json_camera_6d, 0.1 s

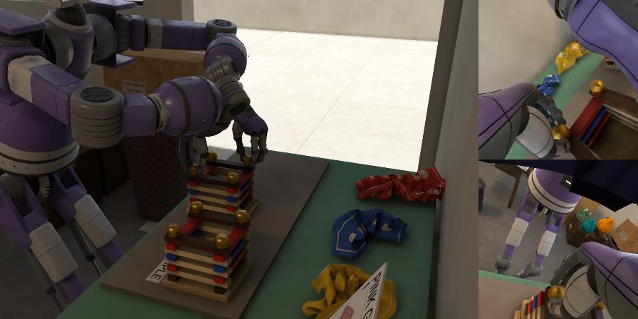R -106 21 1204, 0 92 39, -72 -27 64, 18, tips 15 32 123, 24 64 125, 6 66 125, -10 41 62. L 22 -3 1260, 0 92 39, -72 -28 64, 17, tips 16 -32 124, 24 -65 125, 5 -63 125, -10 -40 63. Base. Camera 634, 1 -92 -39
{"right": {"position": [-0.106, 0.021, 1.204], "rotation": [-0.693, 0.278, -0.665, -0.721, -0.272, 0.638], "gripper": 0.018, "thumb": [0.015, 0.032, 0.123], "index": [0.024, 0.064, 0.125], "middle": [0.006, 0.066, 0.125], "ring": [-0.010, 0.041, 0.062]}, "left": {"position": [0.022, -0.003, 1.260], "rotation": [-0.698, 0.281, -0.659, -0.716, -0.278, 0.640], "gripper": 0.017, "thumb": [0.016, -0.032, 0.124], "index": [0.024, -0.065, 0.125], "middle": [0.005, -0.063, 0.125], "ring": [-0.010, -0.040, 0.063]}, "base": [0.000, 0.000, 0.000]}

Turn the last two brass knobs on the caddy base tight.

{"right": {"position": [-0.106, 0.020, 1.204], "rotation": [-0.903, 0.166, -0.395, -0.429, -0.353, 0.832], "gripper": 0.003, "thumb": [0.017, 0.050, 0.117], "index": [0.022, 0.056, 0.122], "middle": [0.006, 0.058, 0.121], "ring": [-0.010, 0.041, 0.060]}, "left": {"position": [0.022, -0.002, 1.260], "rotation": [-0.906, 0.162, -0.391, -0.423, -0.363, 0.830], "gripper": 0.002, "thumb": [0.018, -0.056, 0.114], "index": [0.022, -0.050, 0.120], "middle": [0.006, -0.051, 0.120], "ring": [-0.010, -0.040, 0.060]}, "base": [0.000, 0.000, 0.000]}
